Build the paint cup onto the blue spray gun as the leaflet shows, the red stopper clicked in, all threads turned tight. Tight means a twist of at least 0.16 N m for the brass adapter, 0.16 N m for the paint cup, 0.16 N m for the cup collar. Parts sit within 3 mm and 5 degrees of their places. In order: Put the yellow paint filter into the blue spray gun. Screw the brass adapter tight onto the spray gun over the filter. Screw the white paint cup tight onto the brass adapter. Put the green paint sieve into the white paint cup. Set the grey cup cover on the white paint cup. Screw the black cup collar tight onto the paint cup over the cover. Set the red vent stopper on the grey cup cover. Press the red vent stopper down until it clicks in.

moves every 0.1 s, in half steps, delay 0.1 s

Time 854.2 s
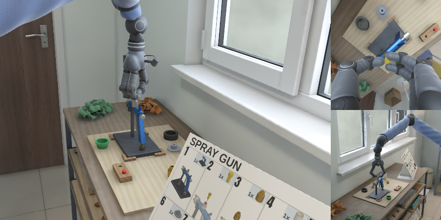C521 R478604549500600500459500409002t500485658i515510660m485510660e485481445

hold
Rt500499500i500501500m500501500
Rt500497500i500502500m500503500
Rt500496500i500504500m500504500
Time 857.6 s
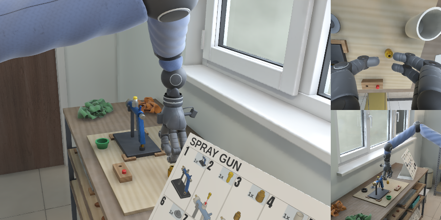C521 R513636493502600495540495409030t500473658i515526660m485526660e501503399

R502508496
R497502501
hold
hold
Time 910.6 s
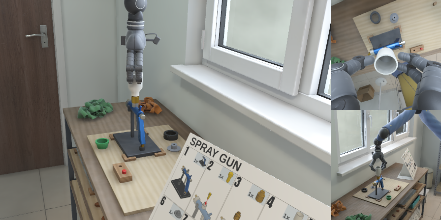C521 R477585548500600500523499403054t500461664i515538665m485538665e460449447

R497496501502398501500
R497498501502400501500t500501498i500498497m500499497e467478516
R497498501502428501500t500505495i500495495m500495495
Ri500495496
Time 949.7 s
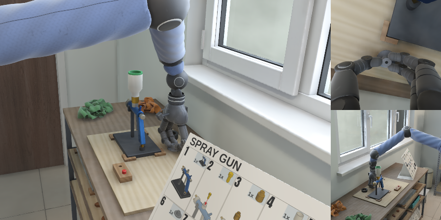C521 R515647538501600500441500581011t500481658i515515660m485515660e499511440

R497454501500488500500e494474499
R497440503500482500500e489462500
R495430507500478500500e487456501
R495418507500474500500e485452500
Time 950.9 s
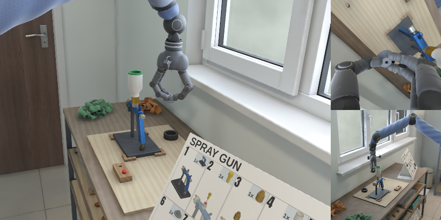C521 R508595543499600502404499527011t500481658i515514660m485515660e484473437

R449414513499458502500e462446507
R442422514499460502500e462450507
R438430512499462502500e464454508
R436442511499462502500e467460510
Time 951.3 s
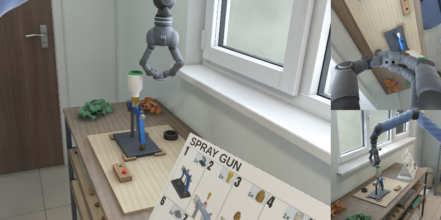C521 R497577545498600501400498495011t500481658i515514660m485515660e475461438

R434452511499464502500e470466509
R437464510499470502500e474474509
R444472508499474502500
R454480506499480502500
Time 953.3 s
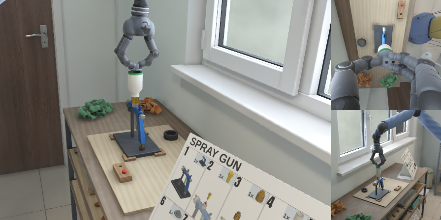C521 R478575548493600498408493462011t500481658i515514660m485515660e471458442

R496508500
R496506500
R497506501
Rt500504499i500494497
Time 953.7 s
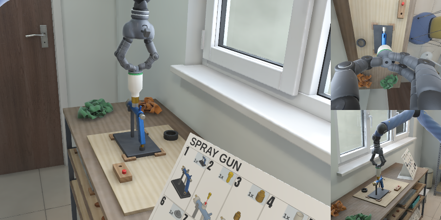C521 R477577548493600498408493462011t500481658i515514660m485515660e472459442

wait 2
Rt500502499i500497498m500497498
Rt500500499i500500501m500499500
Rt500499500i500502500m500502500
Rt500497500i500503500m500503500
Rt500496500i500504500m500504500
Rt500494501i500508500m500507500
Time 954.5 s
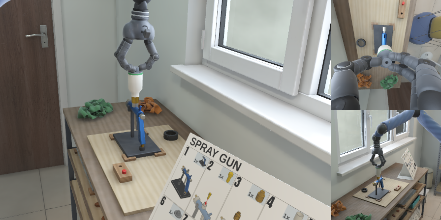C521 R478577548493600498408493462015t500479658i515517660m485518660e472459442

Rt500494501
Rt500494501
Rm500501500
Rt500497501
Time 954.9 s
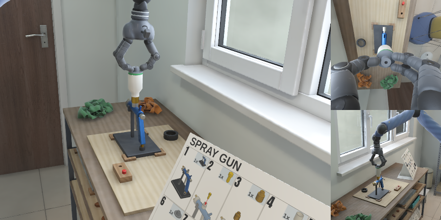C521 R478577548493600498408493462028t500473658i515524660m485524660e472459442

hold
hold
Rt500500502
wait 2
R496494500t500501501e495496507
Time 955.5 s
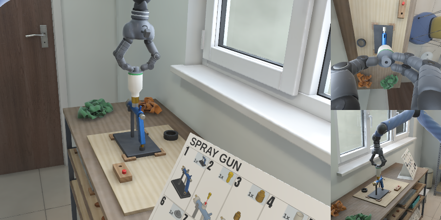C521 R478577548494600498408493462029t500472659i515524660m485524660e472459442

R496486500
R496476500t500502500
R498470499500496500500t500498499i500505500m500505500
R504470495500486500500t500490501i500513503m500513503
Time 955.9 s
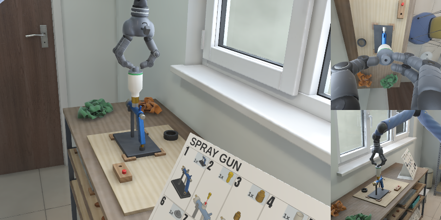C521 R478573548493600498408493461029t500473659i515525660m485525660e470456441

R512474492500474500500t500487508i500518513m500518513
R520482489498460499500t500486513
R526490490499448497500i500508508m500508508e497500507
R529502493501438498500m500503503e506510507
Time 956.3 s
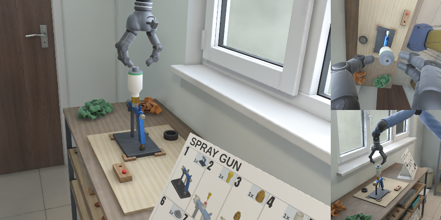C521 R482569546495600496423494436064t500457671i515543673m485543673e467453441

R534514493501432498500i500501501e515520511
R535528500501426498500e514522519
R534544506501422498500e521536522
R533556514501420498500e528548525
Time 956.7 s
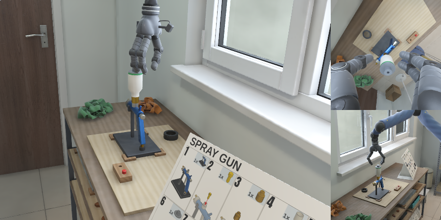C521 R490576546498600495468495405066t500455673i515544674m485544674e470458444

R533566519503418499500t500499500e532554527
R532576522503418499500e537564529
R532584527503418499500e538570532
R530588531503420499500e538578534
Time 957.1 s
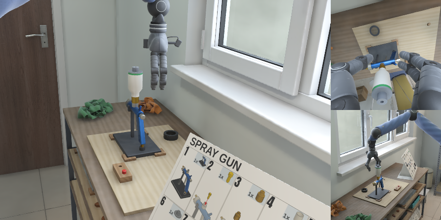C521 R499592550501600496529495404067t500455673i515544674m485544674e477470450

R529590532503424499500e536582533
R528592532503426499500e531580533
R527592533503430499500e529582534
R522590534503436499500e524580535
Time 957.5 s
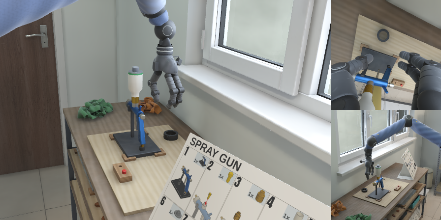C521 R506613558503600497575496434067t500455673i515544674m485544674e483487458

R521584531503442499500
R518574528503450499500
R513566525503458499500
R509554519502466501500
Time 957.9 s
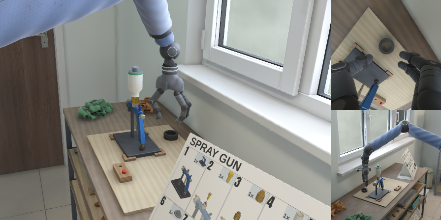C521 R510630564503600499595497468067t500455673i515544674m485544674e484497466

R508540517502476501500
R503526508501486498500
R499512502
hold
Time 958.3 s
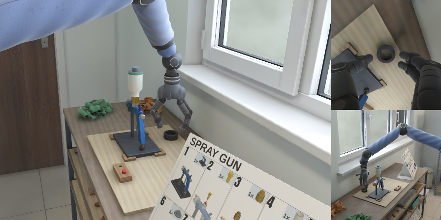C521 R512637566503600499598497480067t500455673i515544674m485544674e484501469

R497498501
R497498501
hold
hold
R498502499
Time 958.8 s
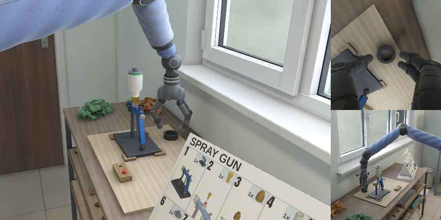C521 R512637566504600500598496480067t500455673i515544674m485544674e484501469

R498510499
R498520499
R498524499
R496524500
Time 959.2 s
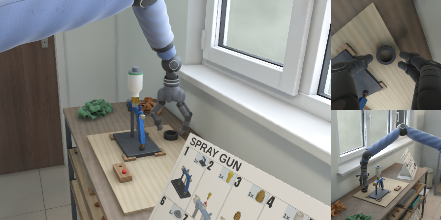C521 R512641566504600500598496480067t500455673i515544674m485544674e485504470

R496520500
R497512501
R498506499t500502497i500497497m500497497
R498504499t500504499i500496499m500496499
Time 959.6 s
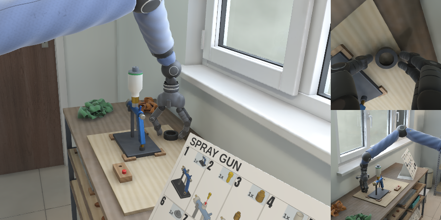C521 R512645566504600500598496480067t500455673i515544674m485544674e485506470

R498504499t500502497i500497495m500497495
R497502501t500503496i500501500m500501500
R497502501t500504499i500497500m500497500
Rt500508498i500494499m500494499
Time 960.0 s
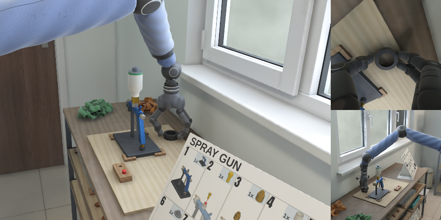C521 R512646566504600500598496480059t500460668i515541671m485541672e485507471

Rt500512498i500489497m500489497
Rt500511497
Rt500510497
Ri500492498m500492498
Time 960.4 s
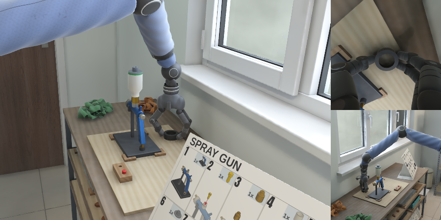C521 R512646566504600500598496480051t500463668i515537670m485537670e485507471

Ri500492497m500492497
Rt500510496
Rm500492497
hold
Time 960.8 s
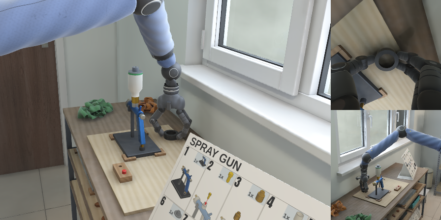C521 R512646566504600500598496480051t500463668i515537669m485537669e485507471

Rt500505498i500496499m500496499
Rt500500501i500499500m500499500
Rt500499503i500501503m500501503
Rt500499504i500503505m500503505
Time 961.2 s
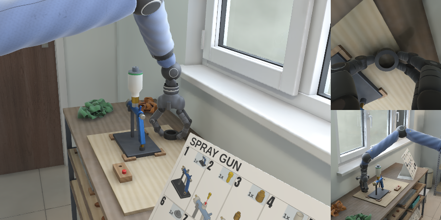C521 R512646566504600500598496480053t500462668i515537670m485538670e485507471

Rt500500504m500502505
Ri500500503
R498502499500502500500
Rt500497501
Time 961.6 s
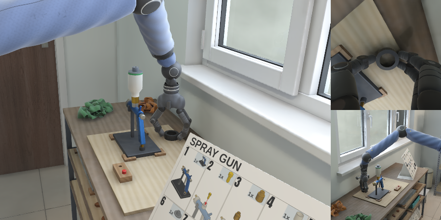C521 R512646566503600500598497480055t500464672i515541675m485541675e485507470

Rt500495502i500499500m500499500
Rt500494502
Rt500493502
Rt500493502m500499500
Rt500492502
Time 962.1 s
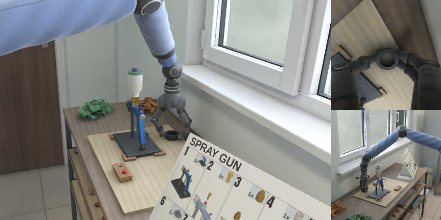C521 R512646566503600500598497479055t500463672i515540675m485541675e485507470

R493500501i500499499
R493492501t500491502
R494480499
R496466500t500497501i500501500m500500499
R496458500t500501500i500503500m500502499
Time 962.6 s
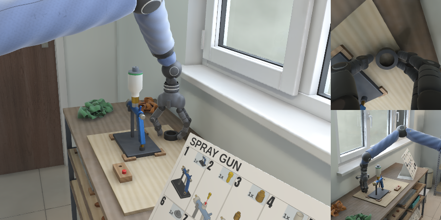C521 R512643566503600500598497479062t500455674i515539674m485540675e485504469

R497458501t500501499i500504500m500503499
R498472499t500500499m500503500
R500492500t500499499m500502500
Ri500502500
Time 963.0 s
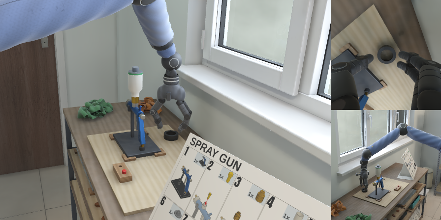C521 R511637566503600500598497479065t500455673i515543674m485543674e484501468

R497500501m500501500
Ri500501500
Rm500501500
hold
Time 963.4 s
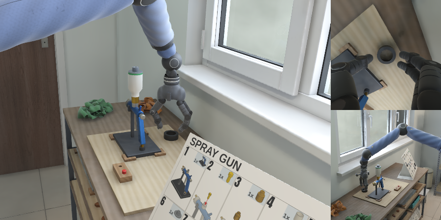C521 R512637566503600500598497479066t500455673i515544674m485543674e484501469

R498502499
R499508497
R499516497
R499522497
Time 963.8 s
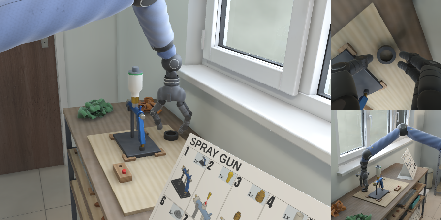C521 R512639565503600500598497479066t500455673i515544674m485544674e485503469

R498524499
R496522500
R496516500
R497508501
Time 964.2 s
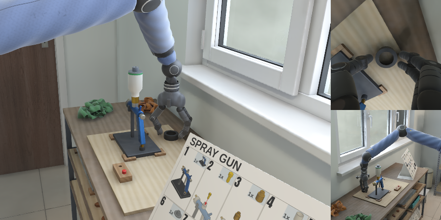C521 R512645565503600500598497479066t500455673i515544674m485544674e485506470

R498504499t500502500i500499500m500499500
R498502499t500507498i500495499m500495499
R498502499t500504494i500495493m500495493
R497504501t500503498i500499500m500499500
